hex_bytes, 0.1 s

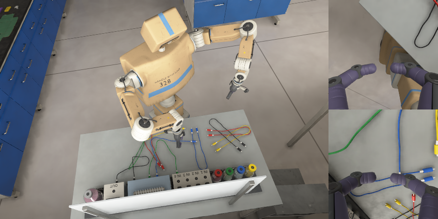R 1 1219 562, 13 99 -3, 25 0 97, 22, tips 0 -19 130, 0 19 130. L 350 1140 856, -11 99 8, -59 0 -81, 21, tips 0 19 130, 0 -19 131. Base. Camera 1312, -7 83 56, 100 9 0

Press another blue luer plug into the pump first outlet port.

7F38058038058097FFD3F80080080080080080080D7F5805800800800D42800800800800800800838864890
